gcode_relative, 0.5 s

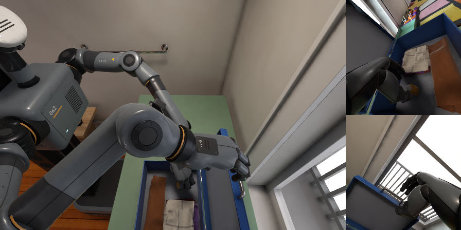R 676 -280 456, 26 1 -97, 97 1 26, 40, tips 17 19 123, 26 75 125, 6 75 124, -15 75 121. L 585 -190 94, 1 0 -100, -54 84 -1, 44, tips 16 -16 124, 26 -77 125, 6 -77 125, -15 -77 121. Base. Camera 585 -450 825, -5 65 -76, 100 5 -2

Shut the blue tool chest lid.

T1 G91 G1 X0.0 Y0.0 Z0.0 A0.0 B0.0 C0.0 S40.1
T2 G91 G1 X-6.0 Y14.4 Z57.5 A0.0 B0.0 C0.0 S44.8
